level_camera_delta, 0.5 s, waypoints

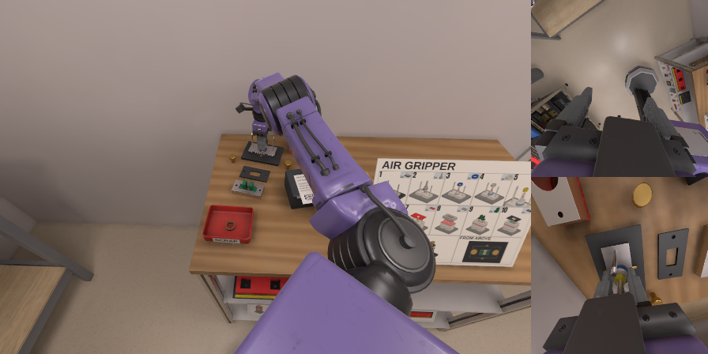R -10 614 691, 0 100 0, -26 0 -97, 30. L -544 161 -180, 0 100 0, 64 0 77, 94. Base. Head -50 49. Camera 670, 0 76 65, 100 0 0

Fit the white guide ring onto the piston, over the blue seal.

R500501500500500500515 L500500500 B500500500 E501500
